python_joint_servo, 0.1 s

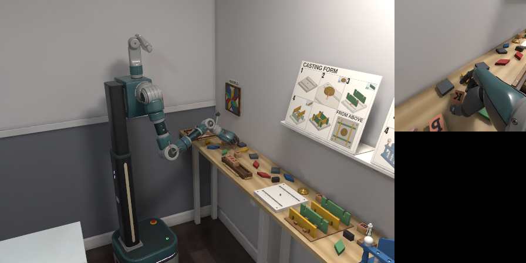R joints 5 13 -5 107 -16 -66 89, 580 -246 51, 59 24 -78, 40 -92 2, 39, tips 15 10 125, 15 84 125, 7 44 74, -10 40 66, -21 39 59. Torso joints 779. Base. Camera -670 -1804 882, 50 79 -36, 84 -54 -2
arm.servo_j([0.082, 0.226, -0.081, 1.860, -0.287, -1.153, 1.559])
arm.gripper.move(0.039)
arm.move_thumb(0.015, 0.010, 0.125)
arm.move_index(0.015, 0.084, 0.125)
arm.move_middle(0.007, 0.044, 0.074)
arm.move_ring(-0.010, 0.040, 0.066)
arm.move_little(-0.021, 0.039, 0.059)
torso.move(0.779)
base.move(0.000, 0.000, 0.000)

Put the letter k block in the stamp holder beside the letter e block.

arm.servo_j([0.078, 0.223, -0.078, 1.850, -0.284, -1.138, 1.564])
arm.gripper.move(0.035)
arm.move_thumb(0.015, 0.014, 0.125)
arm.move_index(0.015, 0.079, 0.125)
arm.move_ring(-0.010, 0.040, 0.065)
